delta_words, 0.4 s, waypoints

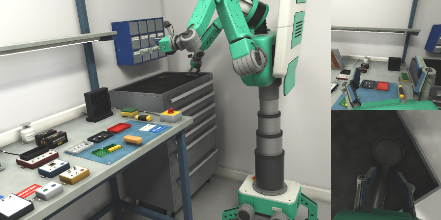R 173 435 2317, -19 83 52, 94 0 34, 47. L -91 117 1404, -87 7 50, 47 -24 85, 116. Base. Camera 534, -3 29 96, 99 10 0

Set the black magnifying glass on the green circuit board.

R down 6 away 1 tipaway 0 close 40 L right 0 B500500500
